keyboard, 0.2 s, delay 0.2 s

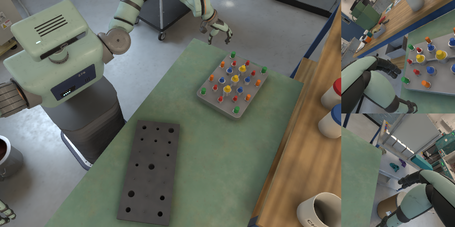R -374 573 115, 0 100 0, 51 0 -86, 81, tips 13 -10 103, 18 89 104, 3 90 105. L 211 724 789, 0 100 -1, -99 0 -14, 61, tips 12 -3 104, 20 -76 105, 6 -76 105. Base. Camera 908, 1 86 51, 100 -1 0

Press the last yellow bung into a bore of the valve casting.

esc
